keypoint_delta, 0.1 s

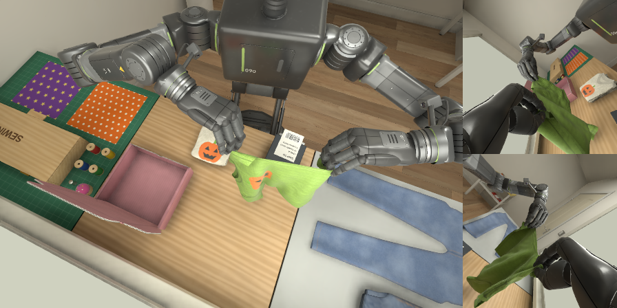R -4 417 194, 27 87 -43, 85 -42 -33, 0, tips 14 47 122, 21 58 127, 4 55 125, -13 48 122, -27 50 109. L 213 435 158, -46 88 -13, 87 42 -24, 0, tips 17 -50 120, 22 -60 126, 4 -54 124, -12 -50 120, -28 -53 110. Base. Camera 779, -1 93 37, 100 1 0

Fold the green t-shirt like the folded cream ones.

R488500521503501505504501505t505526485i499476490m501489495r500500500l500500500 L490499512499502508500502510t503477487i498522491m501508496r500501499l500500500 B500500500
